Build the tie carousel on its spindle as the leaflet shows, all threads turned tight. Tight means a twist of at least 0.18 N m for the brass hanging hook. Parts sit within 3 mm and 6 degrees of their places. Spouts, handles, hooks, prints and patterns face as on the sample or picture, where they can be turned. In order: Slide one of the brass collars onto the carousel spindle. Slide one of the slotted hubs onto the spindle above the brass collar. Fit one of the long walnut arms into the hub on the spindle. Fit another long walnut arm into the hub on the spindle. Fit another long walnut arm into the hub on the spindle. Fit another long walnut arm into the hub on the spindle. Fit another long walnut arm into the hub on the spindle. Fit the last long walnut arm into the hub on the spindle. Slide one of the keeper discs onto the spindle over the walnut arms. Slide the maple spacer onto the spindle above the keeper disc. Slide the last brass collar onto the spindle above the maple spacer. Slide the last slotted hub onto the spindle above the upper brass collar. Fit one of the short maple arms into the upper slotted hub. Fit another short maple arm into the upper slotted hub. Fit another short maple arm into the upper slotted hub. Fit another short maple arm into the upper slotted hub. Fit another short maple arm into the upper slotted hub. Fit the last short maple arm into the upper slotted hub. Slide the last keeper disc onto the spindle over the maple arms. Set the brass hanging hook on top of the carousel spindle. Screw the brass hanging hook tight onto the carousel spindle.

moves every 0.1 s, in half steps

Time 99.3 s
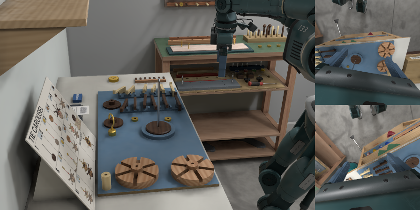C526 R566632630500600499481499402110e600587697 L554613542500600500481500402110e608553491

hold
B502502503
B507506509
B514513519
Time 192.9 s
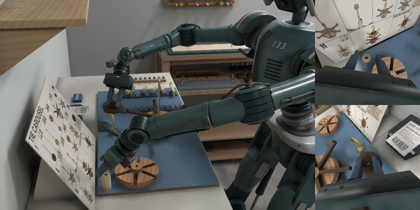C526 R455664583479572434404500530027e534614653 L459670483449581530553502585048e556600452

R524406514500468500500
R538410501500466500500
R553416487500464500500
R564424476500464500500
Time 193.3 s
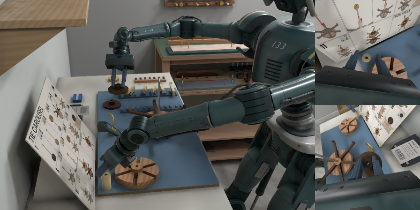C526 R461647584493572431400499509027e534606654 L459670483449581530553502585048e556600452

R569432469499466498500
R572436464499468498500
R573438463499468498500
R569444463500470500500
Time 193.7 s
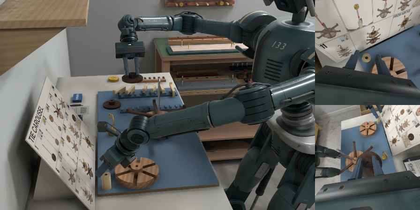C526 R478631577513572432402500481027e534602655 L459670483449581530553502585048e557600452

R556456469500476500500
R540470478500482500500
R521484488499490498500
hold
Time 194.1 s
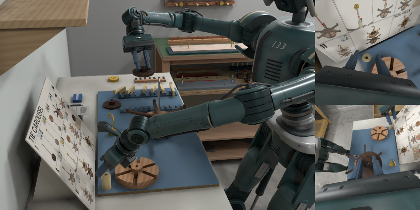C526 R488624572522572434405499468027e533600654 L459670483449581530553502585048e557600452

hold
hold
hold
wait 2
R518500492503500501500
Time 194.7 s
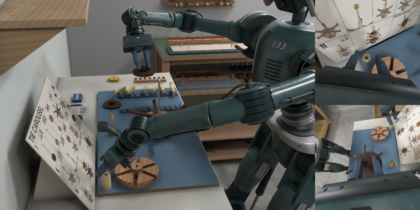C526 R488624572522572434405500468027e533600654 L459670483449581530553502585048e557600452

R538500483503500503500
R557500475505500502500
R562502472505500502500e513488514
R549506478505500502500
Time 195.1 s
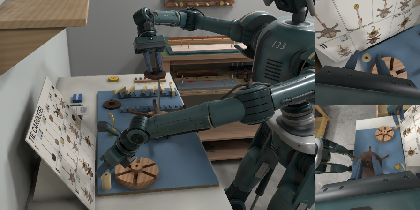C526 R500624566521575437405499468027e535599657 L459670483449581530553502585048e557600452

R527508488
R511508495
hold
hold
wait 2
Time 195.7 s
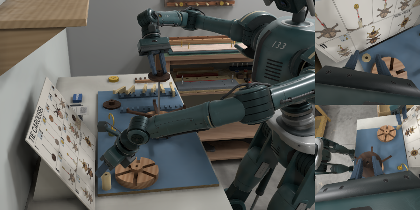C526 R502625565521575438405499468027e536599658 L459670483449581530553502585048e556600452

R500504500
R500506500
R500510500
R500512500
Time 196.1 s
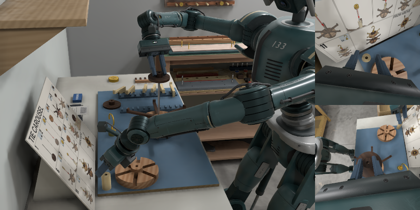C526 R502627565521575438405499468027e536599658 L459670483449581530553502585048e556600452

R500512500
R501512497
R501510497
R502510499
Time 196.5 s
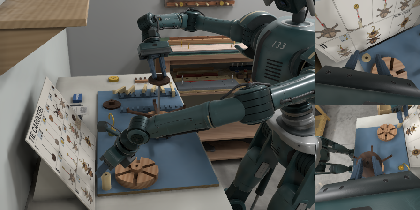C526 R502629565521575438405499468027e536600658 L459670483449581530553502585048e556600452

R500510500
R500510500
R500510500497500499500
R500508500495500498500
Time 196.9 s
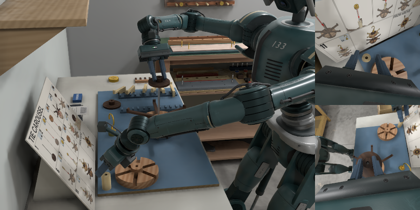C526 R502631565521575437405499468027e537601658 L459670483449581530553502585048e556600452

hold
hold
hold
hold
R500510500497500499500
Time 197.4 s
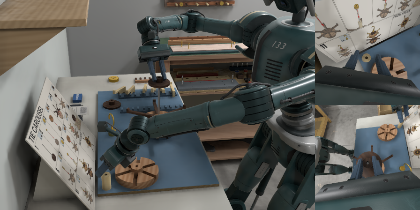C526 R502631566521574436405499468027e537602659 L459670483449581530553502585048e556600452

R500524500493500499500
R500540500
R500552500497500499500
R500566500
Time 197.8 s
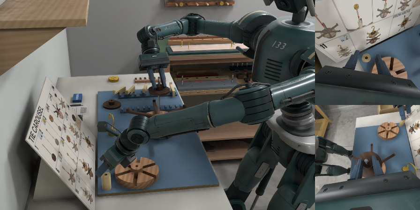C526 R502641566522571433405499468027e538605660 L459670483449581530553502585048e556600452

R500576500
R500582500
R502582499
R502572499
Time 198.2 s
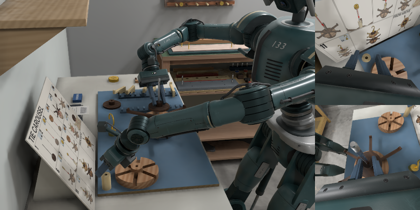C526 R502658566522571433405499468027e539611659 L459670483449581529553502585048e556600452

R502558499e498514495
R502540499
R502524499500500500515
R502512499
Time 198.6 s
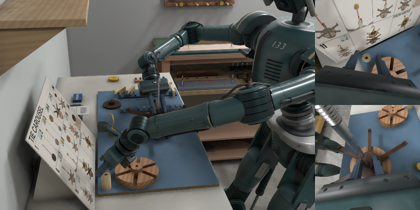C526 R502665566522571433405499468030e538614659 L459670483449581530553502585048e556600452

hold
hold
hold
hold
L500516500
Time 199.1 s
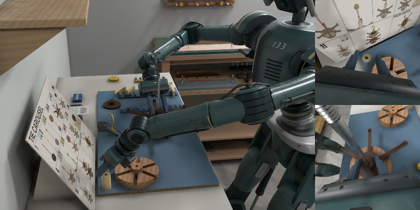C526 R502666566522571433405499468042e538614659 L459670483449581530553502585048e557600452

L498530501499500498500
L498538501
L500536500
L502522499
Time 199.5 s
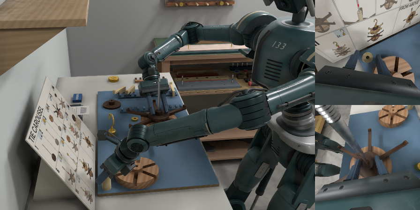C526 R502666566522571433405499468042e538614659 L459677483450581529553502585048e556605454

L500508500
hold
L500500500500500500460
L500500500500500500460
L500500500500500500460
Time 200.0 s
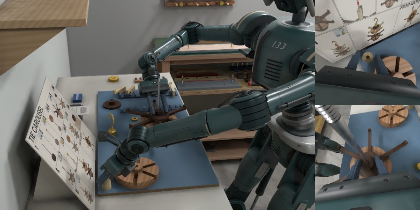C526 R502666566522571433405499468042e538614659 L459678483449581529553502585037e555606454

L500500500500500500462
hold
hold
hold
hold
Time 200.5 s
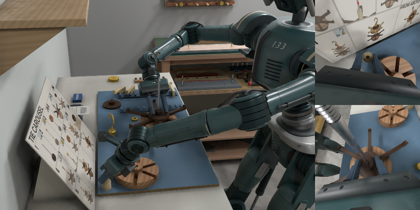C526 R502666566522571433405499468042e538614659 L459678483449581529553502585026e555606454

R496482511500500500506 L500478500
R488466523 L501454502
R473468547505506502500 L505430517
R454484569512514501500 L514422537
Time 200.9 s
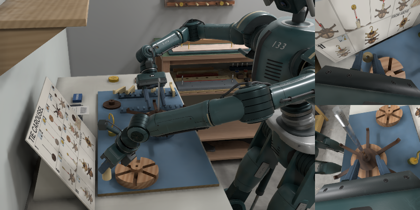C526 R499661571520572434405499470048e540612661 L459669484449581529553502585026e556600452

R440504581517520503500 L524428564
R435522586519522504500 L532444582502498499500
R433528586519524503500 L535452589
R435530586519524503500 L537454589502498499500
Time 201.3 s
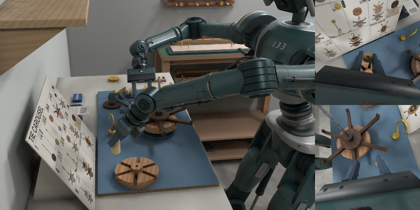C526 R484665591507582443401500488048e542610663 L466655502449581529551502586026e557584454

R435530586519524503500e497492499 L538452590e499438533
R441532579519522503500 L537452589499498498500e499452531
R459536555513516501500 L536450591e498456536
R478538529509508500500 L535452589502496499500
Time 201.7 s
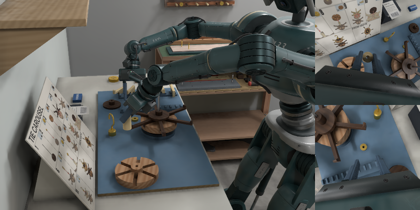C526 R474671604500587451400500501048e541609662 L473646519449581528550502586026e557573462

R491526510 L535452589
L537454589
L537452589500498500500
L537452589
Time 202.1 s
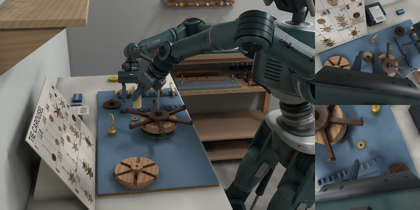C526 R473674606499588453400500502048e541610662 L482634540447581527548502588026e557562473

L537452589499498498500
L536454587501498497500
L536454587502498499500
L535454583500498500500
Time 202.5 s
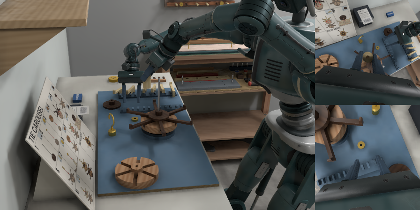C526 R473674606499588453400500502048e541610662 L490625559447581526546502589026e559555486

L528462568500498500500
L519474548
L509486525
hold
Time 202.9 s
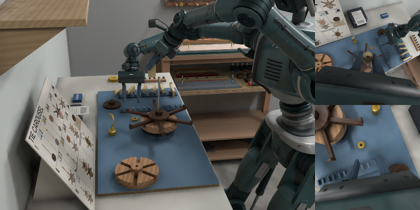C526 R473674606499588453400500502048e541610662 L493620568447581525546502589026e561552494

L500500500
hold
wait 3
L516500502497500497500
L530502504495500493500
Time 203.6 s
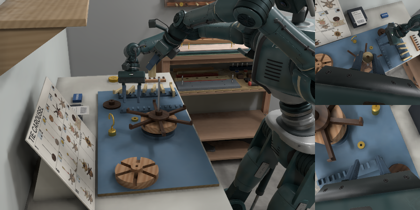C526 R473674606499588453400500502048e541610662 L494620568448582525546502589026e561551494

L533506505495500493500
L521510504
L511510500499500498500
L502504499
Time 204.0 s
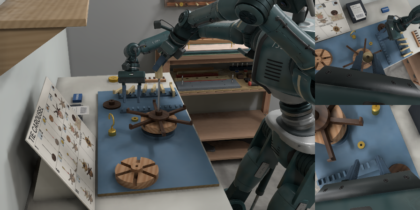C526 R473674606499588453400500502048e541610662 L499622568450584523546503589026e562550495

hold
hold
hold
L500502500
L500504500
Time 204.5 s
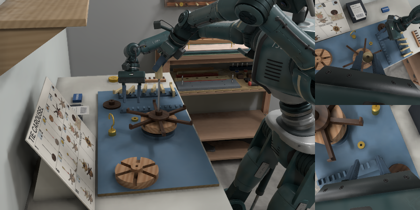C526 R473674606499588453400500502048e541610662 L499622568451584523546502589026e562550495

L500508500
L501512502
L501512502
L500512500
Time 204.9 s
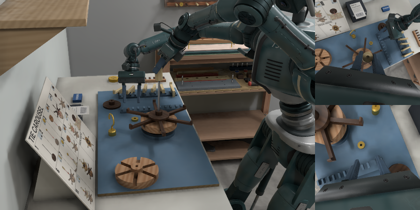C526 R473674606499588453400500502048e541610662 L499624568450584523546503589026e561551495

L498512501
L498512501
L500510500
L500510500
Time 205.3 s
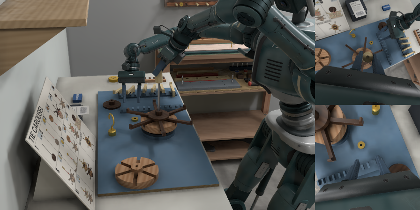C526 R473674606499588453400500502048e541610662 L499626568451584523545503589026e561552496

L500510500501500502500e504494509
L502510499502500504500
hold
hold
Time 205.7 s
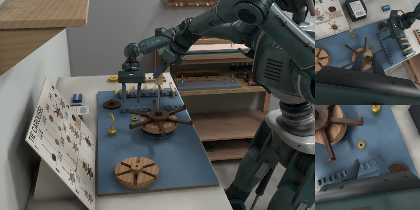C526 R473674606499588453400500502048e541610662 L499628568449583523545503589026e562550497

L500500500
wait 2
L503510501502500504500
L503524501503500507500
L504542498
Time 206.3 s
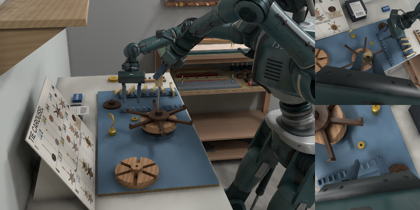C526 R473674606499588453400500502048e541610662 L499630568447581524545503589026e562550499

L504556498e480526504
L502572499e463548495
L502584499e454564490
L503580501e455568487
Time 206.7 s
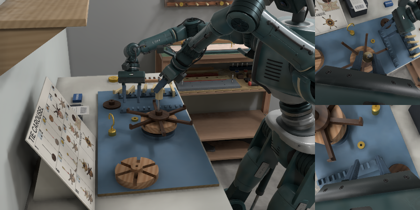C526 R473674606499588453400500502048e541610662 L499645568446581525545503589026e556558499

L503568501e459572481
L502550499e470558483
L500530500502500499515e484536488
Le492518492
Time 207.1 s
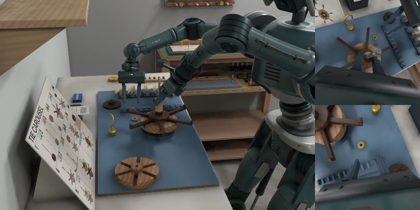C526 R473674606499588453400500502048e541610662 L499656568446580525546503589028e550570496

L502506499
hold
hold
hold
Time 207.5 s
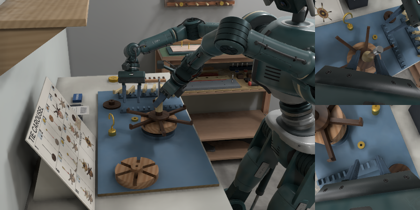C526 R473674606499588453400500502048e541610662 L500656568447581525546502589041e549571495

R502500486 L507478495500500500516
R508500468 L514460487
R512500449 L520452461500504500500
R514500437 L518456433500508500500
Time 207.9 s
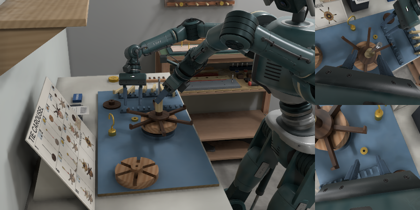C526 R474674598499588452400500502048e540611661 L503649562447581526547503588057e552566490

R513504440 L508474414500512500500e528470415
R510508449 L496498401500514500500e527486414
R508520468 L481516403500514500500e523504418
R503528483 L470526404498516501500e517528414
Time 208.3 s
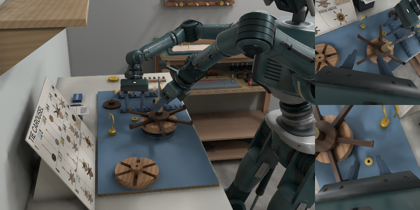C526 R477677589499588453400500502048e537612658 L501648542450581531556503583057e558562471

R501518493 L464532409498516501500e511558407
L461536408500514500500e514566413
R500500500 L458538409500514500500e516570423
L457538412498514501500e516570436
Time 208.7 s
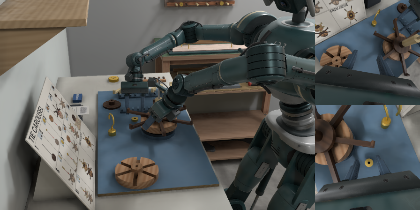C526 R477678588499588453400500502048e537613657 L494655525454581536564502577057e561575453

L457542412498514501500
L457540414499514503500
L458540416499514503500
L463542420498514501500
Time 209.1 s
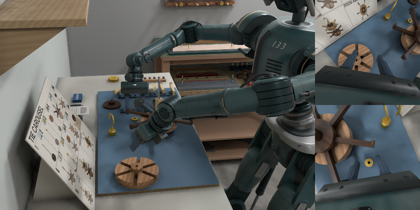C526 R477678588499588453400500502048e537613657 L484665505458581541572502569057e564590443

L473544444
L485542472498504501500
L494524492
hold
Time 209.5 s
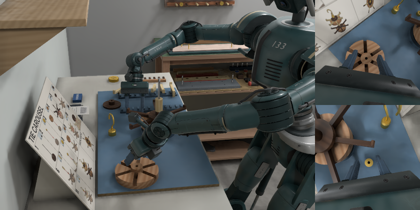C526 R477678588499588453400500502048e537613657 L482671499460581542574502567057e565599442

L500500500
hold
R500502500
R500512500
R501524502
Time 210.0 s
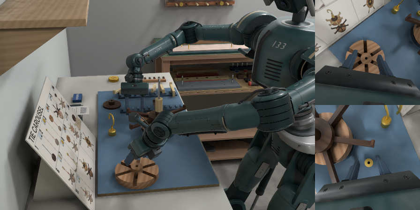C526 R477680588499588452400500502048e537613657 L482672499459581542574503567057e565599442

R501530502
R501528502
R500518500
hold
